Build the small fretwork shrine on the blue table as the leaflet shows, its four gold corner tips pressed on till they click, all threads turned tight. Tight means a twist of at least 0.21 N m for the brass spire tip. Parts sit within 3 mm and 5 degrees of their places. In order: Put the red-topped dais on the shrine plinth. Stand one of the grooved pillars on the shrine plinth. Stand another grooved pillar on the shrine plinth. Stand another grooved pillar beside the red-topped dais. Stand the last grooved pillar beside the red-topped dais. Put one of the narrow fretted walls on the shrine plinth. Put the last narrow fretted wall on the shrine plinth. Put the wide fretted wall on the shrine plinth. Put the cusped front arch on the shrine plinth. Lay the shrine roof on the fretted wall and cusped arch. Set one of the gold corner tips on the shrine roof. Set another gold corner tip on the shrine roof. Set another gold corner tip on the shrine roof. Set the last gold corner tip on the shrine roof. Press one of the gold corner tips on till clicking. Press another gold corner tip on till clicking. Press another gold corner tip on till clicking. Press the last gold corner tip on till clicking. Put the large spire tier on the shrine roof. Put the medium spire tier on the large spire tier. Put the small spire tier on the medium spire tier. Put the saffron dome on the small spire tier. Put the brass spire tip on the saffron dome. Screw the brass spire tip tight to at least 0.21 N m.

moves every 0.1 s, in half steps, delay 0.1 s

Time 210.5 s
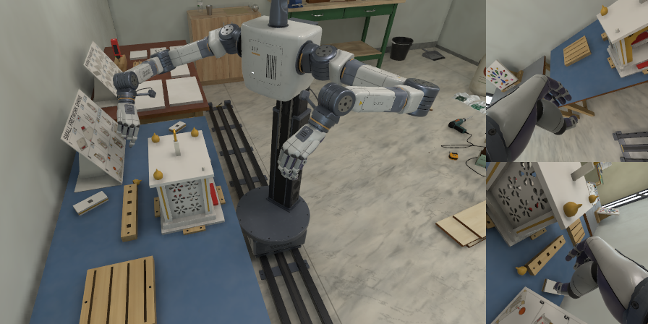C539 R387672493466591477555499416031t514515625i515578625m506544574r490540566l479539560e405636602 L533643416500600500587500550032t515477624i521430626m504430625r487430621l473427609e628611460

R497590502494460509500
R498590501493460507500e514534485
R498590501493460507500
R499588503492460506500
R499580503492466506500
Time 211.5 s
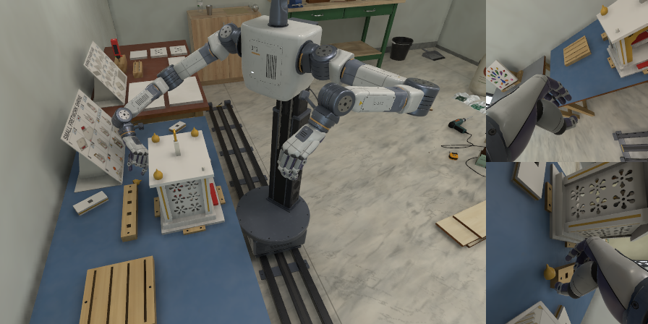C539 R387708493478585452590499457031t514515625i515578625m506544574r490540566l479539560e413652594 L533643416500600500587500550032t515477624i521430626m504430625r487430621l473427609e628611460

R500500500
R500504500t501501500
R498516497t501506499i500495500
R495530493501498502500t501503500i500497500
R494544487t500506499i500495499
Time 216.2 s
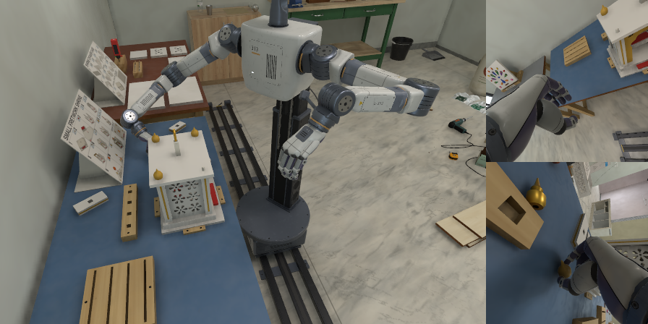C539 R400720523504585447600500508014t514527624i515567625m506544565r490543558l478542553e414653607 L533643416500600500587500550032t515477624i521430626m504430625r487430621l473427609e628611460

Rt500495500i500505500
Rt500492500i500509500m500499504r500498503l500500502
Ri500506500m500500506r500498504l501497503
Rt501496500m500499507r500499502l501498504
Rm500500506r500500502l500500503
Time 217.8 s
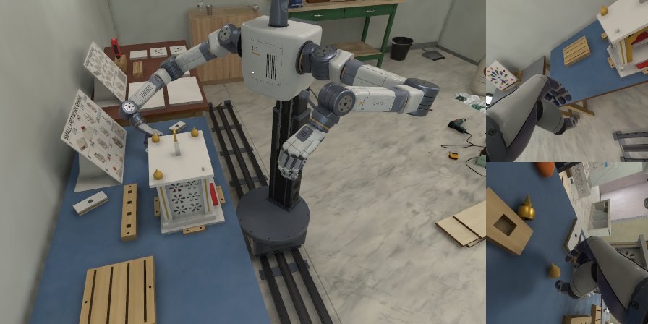C539 R399710527504585447600501508027t515518624i515576625m506543574r490541566l479539560e412647614 L533643416500600500587500550032t515477624i521430626m504430625r487430621l473427609e628611460

hold
hold
hold
hold
R502502503496504501500t500497500i500502500
R505502504493510500500
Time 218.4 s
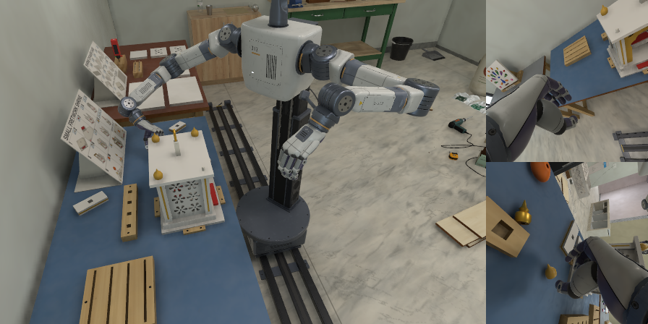C539 R399708528504585447600500508027t515518624i515576625m506543574r490541566l479539560e412646615 L533643416500600500587500550032t515477624i521430626m504430625r487430621l473427609e628611460

R508504504490518500500i500502500
R511504505486524500500
R510506508484528501500
R512504506484528501500
R513504505484528501500
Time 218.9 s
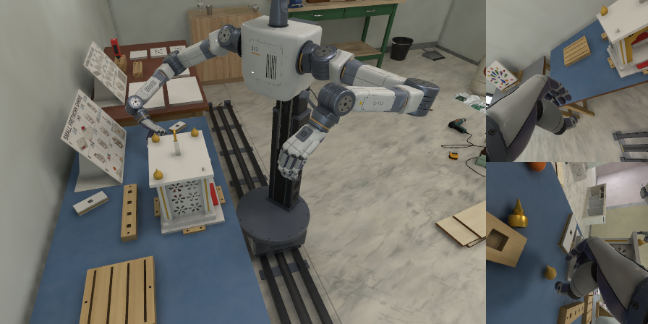C539 R401709529494579439600501492030t515515624i515578625m506543574r490541566l479539560e415645625 L533643416500600500587500550032t515477624i521430626m504430625r487430621l473427609e628611460

R511504505482526502500
R509506506485522503500
R508504504489516502500
hold
hold
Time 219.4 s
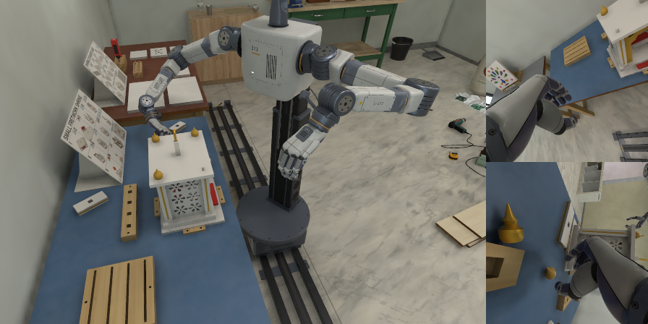C539 R403709530480571433596500471030t515515624i515578625m506543574r490541566l479539560e418643635 L533643416500600500587500550032t515477624i521430626m504430625r487430621l473427609e628611460

hold
hold
R498514494t500503500i500497500
R495530486t501508499i501492499m500500499r500500499l500500499e501522480
R492544474t500503500i500497500m500500501r500499500l500499500e501536466
R489548466t500507499i500493499m500500499r500500499l500500498e502540460
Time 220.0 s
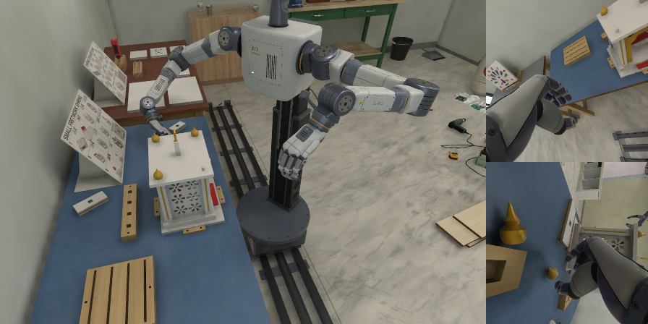C539 R403712529479571432596500471026t515518624i515575625m506543574r490541565l479539560e419645634 L533643417500600500587500550032t515477624i521430626m504430625r487430621l473427609e628611460

R491540470t500508501i500492501m500500501r500500501l500500501
R494526477500500500500t500510500i500490500
R497512488t500499501i500499500l500500501
Rt500505499i501494498m500501499r500500499l500500499
Rt501511497i502489496m500500497r500500497l501500497
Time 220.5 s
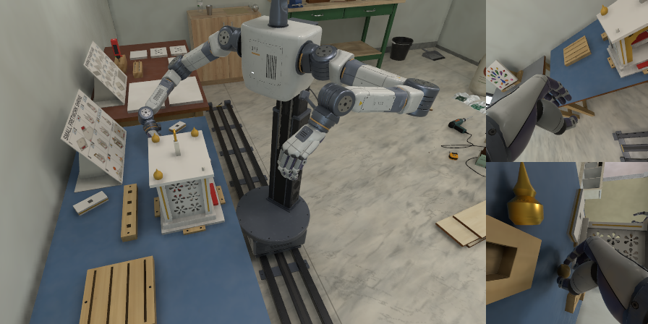C539 R401720522479571432596500471014t515526624i515567626m506543574r490540566l478539560e419653626 L533643416500600500587500550032t515477624i521430626m504430625r487430621l473427609e628611460

Rt501514496i502487496
Ri501487497m500500497r500500497l501501497
Rt501512497m500500497r500500497
Rm500500497l501500498
Rm500500497r500500497l500500498
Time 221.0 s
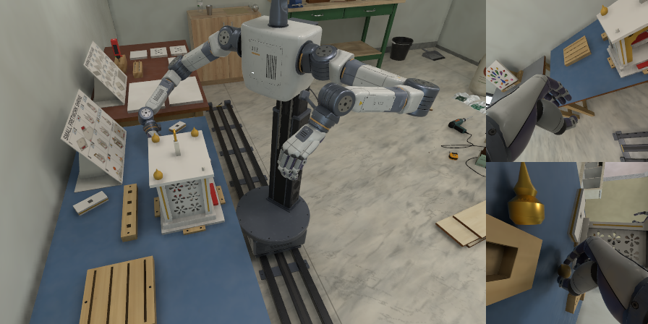C539 R401721522479571432596500471012t515527624i515565625m506543570r490540562l479540556e419653626 L533643416500600500587500550032t515477624i521430626m504430625r487430621l473427609e628611460

hold
Rm500500497r500501497l500500498
hold
Rm500500497r500501498l500501498
hold
hold
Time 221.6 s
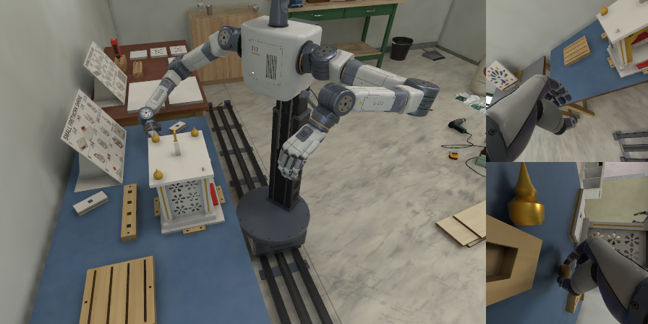C539 R401721522479571432596500471012t515527624i515565625m506543565r490541558l479540552e419653626 L533643416500600500587500550032t515477624i521430626m504430625r487430621l473427609e628611460

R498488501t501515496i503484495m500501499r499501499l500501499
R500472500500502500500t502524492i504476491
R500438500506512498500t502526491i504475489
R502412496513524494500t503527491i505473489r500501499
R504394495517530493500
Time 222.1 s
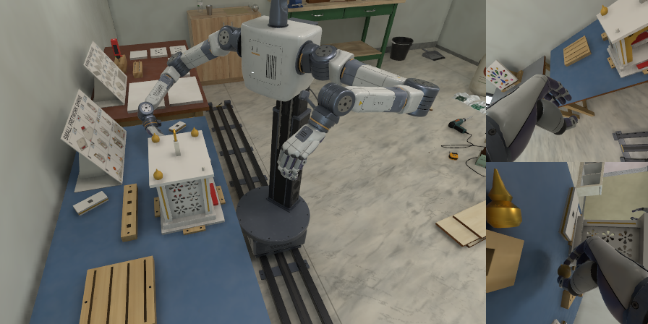C539 R400712522476573436594500465012t515527624i515564625m506544563r490542556l478542551e418649628 L533643416500600500587500550032t515477624i521430626m504430625r487430621l473427609e628611460

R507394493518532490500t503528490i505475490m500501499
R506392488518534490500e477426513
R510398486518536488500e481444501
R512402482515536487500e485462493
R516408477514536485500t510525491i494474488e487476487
